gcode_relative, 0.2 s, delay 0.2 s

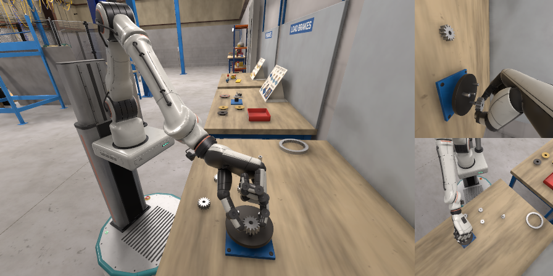R 746 -185 95, 49 -57 -66, 75 67 -2, 19, tips 22 39 176, 21 93 178, 10 64 89, -14 62 79, -31 59 72. Base. Camera 832 -486 470, -49 75 -45, 85 52 -5

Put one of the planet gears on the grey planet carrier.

G91 G1 X-0.2 Y0.2 Z-4.5 A0.0 B0.0 C0.0 S3.6
